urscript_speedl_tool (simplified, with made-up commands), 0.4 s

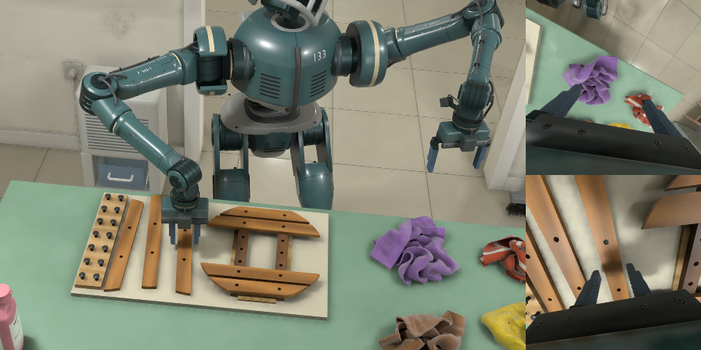R -105 1390 1343, -1 100 0, 100 1 5, 46. L 544 1200 1450, 0 100 0, 98 0 18, 110. Base. Camera 2218, 4 66 75, 100 -6 0

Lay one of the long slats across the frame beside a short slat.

right: speedl(in_tool([0.001, 0.000, 0.028, 0.00, 0.00, 0.00]), a=5)
right: rq_move(148)
left: speedl(in_tool([0.000, 0.000, 0.000, 0.00, 0.00, 0.00]), a=5)
left: rq_move(0)
set_base([0.000, 0.000, 0.000])
